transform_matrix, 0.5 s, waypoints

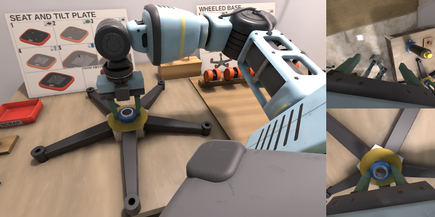R 500 -272 54, 0 0 -100, -62 -78 0, 55. L 500 265 275, 1 -1 -100, 44 -90 1, 110. Base. Head -52 40. Camera 204 -66 363, 47 -60 -65, -79 -62 0
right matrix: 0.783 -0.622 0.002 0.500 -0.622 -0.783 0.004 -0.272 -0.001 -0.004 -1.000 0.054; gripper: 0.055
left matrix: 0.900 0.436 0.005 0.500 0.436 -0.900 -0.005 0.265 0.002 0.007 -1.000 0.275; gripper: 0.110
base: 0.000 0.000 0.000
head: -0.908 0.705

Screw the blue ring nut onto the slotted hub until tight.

right matrix: 0.124 -0.992 -0.009 0.500 -0.992 -0.124 0.005 -0.272 -0.007 0.008 -1.000 0.041; gripper: 0.045
left matrix: 0.900 0.436 0.003 0.502 0.436 -0.900 -0.005 0.264 0.001 0.006 -1.000 0.275
